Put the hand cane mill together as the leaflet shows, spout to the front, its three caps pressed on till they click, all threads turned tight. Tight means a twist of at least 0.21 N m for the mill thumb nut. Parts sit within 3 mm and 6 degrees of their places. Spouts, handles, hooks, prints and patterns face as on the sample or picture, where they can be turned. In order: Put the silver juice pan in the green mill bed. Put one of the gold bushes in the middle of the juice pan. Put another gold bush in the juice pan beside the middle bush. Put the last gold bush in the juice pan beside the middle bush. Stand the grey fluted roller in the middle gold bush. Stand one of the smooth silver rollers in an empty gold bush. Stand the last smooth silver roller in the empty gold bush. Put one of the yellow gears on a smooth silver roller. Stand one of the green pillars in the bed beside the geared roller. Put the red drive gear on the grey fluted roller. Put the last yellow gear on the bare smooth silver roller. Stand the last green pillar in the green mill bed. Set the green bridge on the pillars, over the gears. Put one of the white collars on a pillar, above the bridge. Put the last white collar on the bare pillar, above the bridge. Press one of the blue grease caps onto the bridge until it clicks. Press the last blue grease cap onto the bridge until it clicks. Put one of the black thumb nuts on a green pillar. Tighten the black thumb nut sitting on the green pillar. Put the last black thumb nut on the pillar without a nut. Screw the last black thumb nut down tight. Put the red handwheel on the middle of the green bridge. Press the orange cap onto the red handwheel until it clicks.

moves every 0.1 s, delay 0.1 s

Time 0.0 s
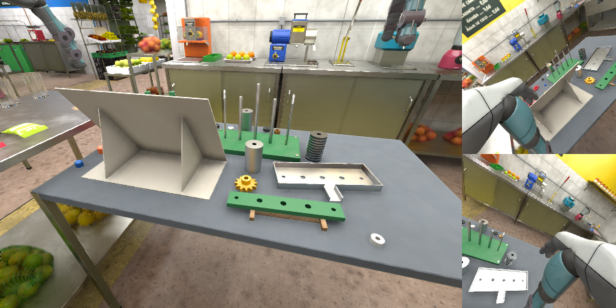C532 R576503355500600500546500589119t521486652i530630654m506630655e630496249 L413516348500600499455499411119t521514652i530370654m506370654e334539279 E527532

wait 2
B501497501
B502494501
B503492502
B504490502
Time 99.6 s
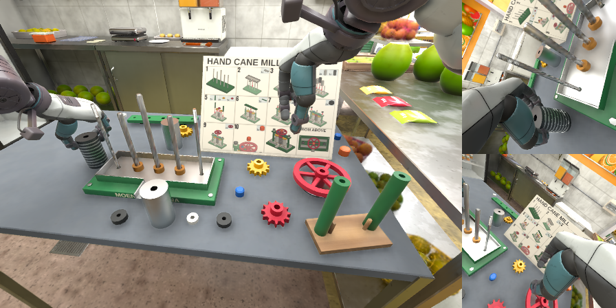C536 R531548345500600500487500599018t522531653i523585655m508554593e640525280 L397579373462588527443500418045t522475653i534408655m509411654e332537250 E508536

L501464500500497500500e502496506
L502449499500496500500e503494510
L502442499500495500500e504490514
L502441499500493501500t499472493e506486516
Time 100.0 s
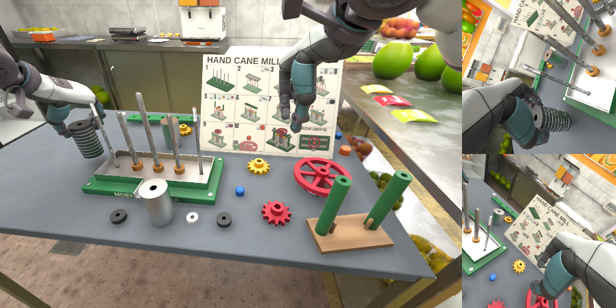C536 R531547345500600500487500599018t522531653i523585655m508554593e640524280 L397563373461589525446500416045t523475653i534408655m509411654e333533253 E507536

L502443499500493501500e507486518
L503443500500493500500
L506443499500492500500
L511444497500492500500
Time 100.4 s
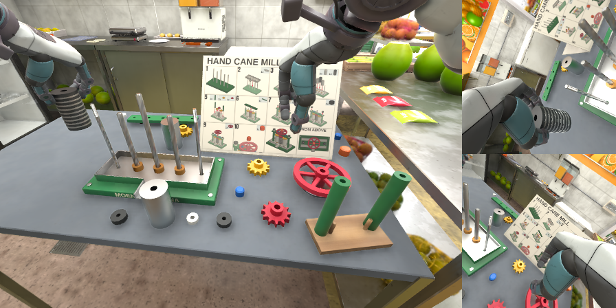C536 R531548345500600499487501599018t522531653i523585655m508554593e640525280 L398541373458589520455499411045t522475653i534408655m509411654e337527261 E508536

L522449494501491501500
L532455491501491501500e519477530
L542465488500491500500e522477532
L547475487500491500500e524477532
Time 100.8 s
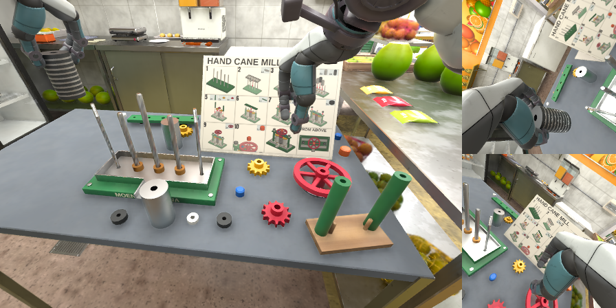C536 R531547345500600500487500599018t522531653i523585655m508554593e640525280 L408521370456588516467500406045t522475653i534408655m509411654e344517273 E507536

L551483485500492501500e526476531
L553489484500493501500
L553492484500493500500e528466522
L552492485500493500500e528456514
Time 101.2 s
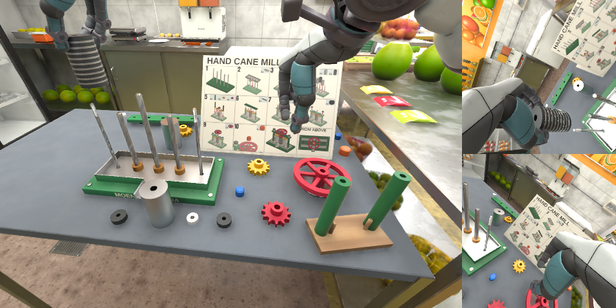C536 R531547345500600499487501599018t522531653i523585655m508554593e640525280 L429516364454588510478500402045t522475653i534408655m509411654e356506285 E508536

L549492485500494500500e530450508
L544494486500495500500e529451502
L530500490500496499500e520463497
L515506495e510478495
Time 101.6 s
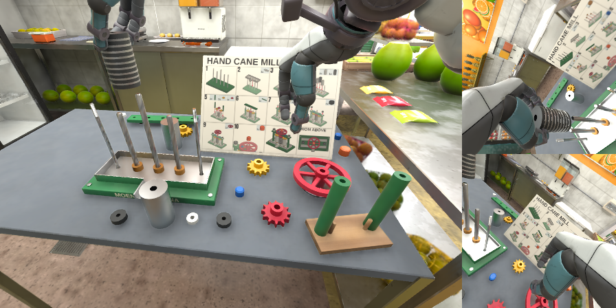C536 R531547345500600499487501599018t522531653i523585655m508554593e640525280 L449514358453588506487500401045t522475653i534408655m509411654e367486287 E507536

L504505499e503491496
L500501499500500500500
hold
hold
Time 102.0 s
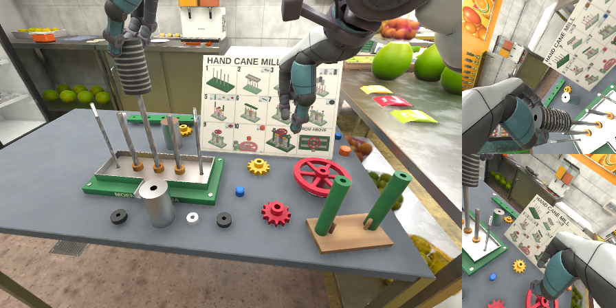C536 R531547345500600500487500599018t522531653i523585655m508554593e640524280 L451517357453588505489500401045t522475653i534408655m509411654e368484285 E507536

hold
hold
hold
hold
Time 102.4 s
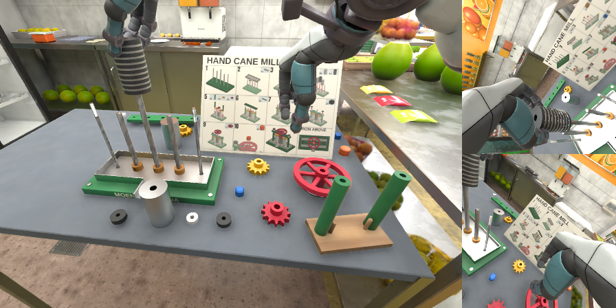C536 R531547345500600500487500599018t522531653i523585655m508554593e640525280 L451517357453588505489500401045t522475653i534408655m509411654e368484286 E508536

hold
L502496499
L502495498
hold
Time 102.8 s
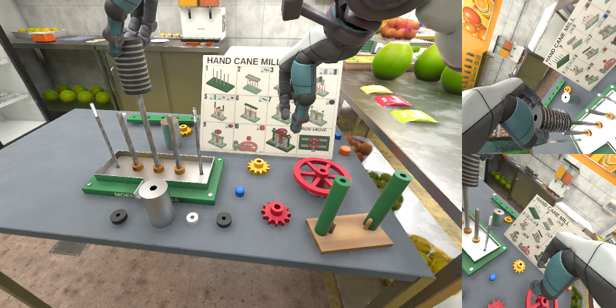C536 R531547345500600500487500599018t522531653i523585655m508554593e640525280 L451516357453588505489500401045t522475653i534408655m509411654e368484286 E507536

hold
hold
L500498500
L499499500500500499500
L499500499
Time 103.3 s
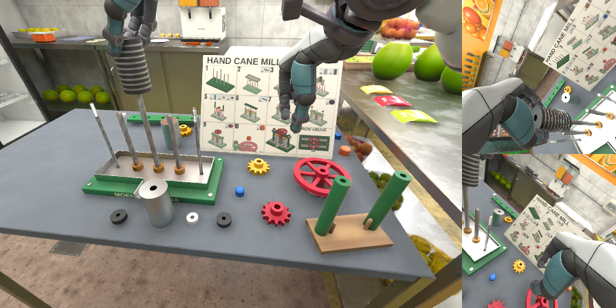C536 R531547345500600500487500599018t522531653i523585655m508554593e640525280 L451517357453588505489500401045t522475653i534408655m509411654e368484285 E507536

L499501499
L500501499
L500501499
L501501499
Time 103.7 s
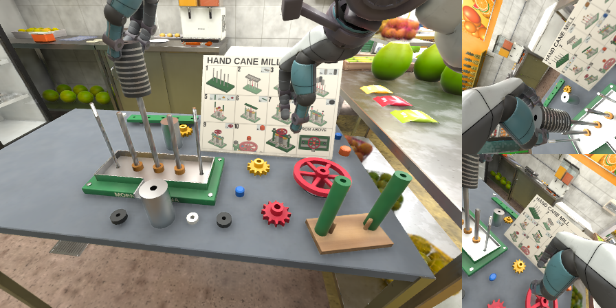C536 R531547345500600500487500599018t522531653i523585655m508554593e640525280 L450518357454588505489500401045t522475653i534408655m509411654e367485285 E507536

L501500499
L501499499
hold
hold
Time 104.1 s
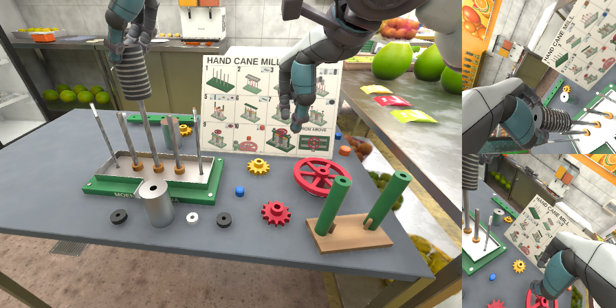C536 R531547345500600500487500599018t522531653i523585655m508554593e640525280 L450520357453588505489500401045t522475653i534408655m509411654e367485285 E507536

hold
L501504499
L501513499
L501521499t499473493i497517496m500512496
L500525500e496512505
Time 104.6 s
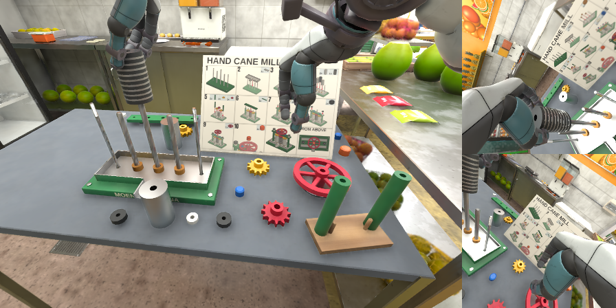C536 R531547345500600500487500599018t522531653i523585655m508554593e640525280 L451524357453588505489500401045t522475653i534408655m509411654e366487286 E508536

L500528500
L501528500
L501528499
L501528499
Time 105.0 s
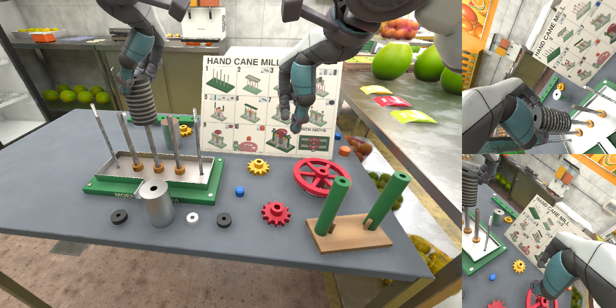C536 R531548345500600500487500599018t522531653i523585655m508554593e640525280 L451538357453588505489500401045t521475653i533408655m509411654e365492288 E507536

L501528499e497513505
L500527500
L501528500
L501527500
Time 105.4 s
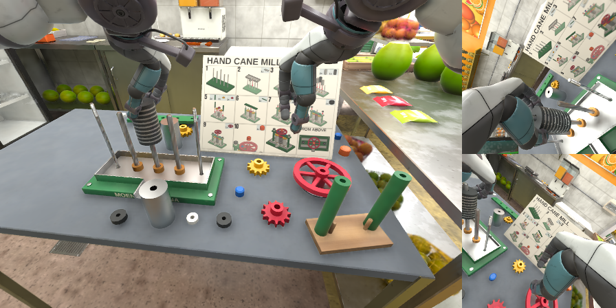C536 R531547345500600500487500599018t522531653i523585655m508554593e640525280 L451551357453588505489500401045t521475653i533409654m509411654e364497290 E507536

L501528500
L500527500e498515506
L501523500e499513506
L501517500e500508504
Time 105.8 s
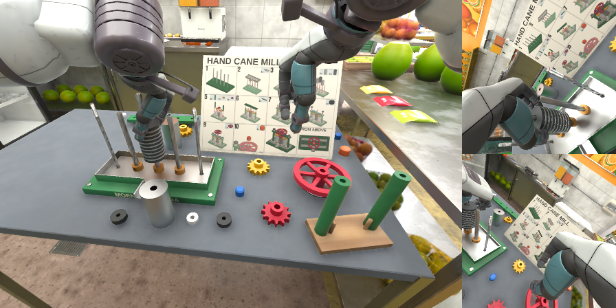C536 R531547345500600500487500599018t522531653i523585655m508554593e640525280 L451564357453588505489500401045t521475653i533409654m509411654e364503293 E508536

L501509500e499502501
L501504500
hold
hold
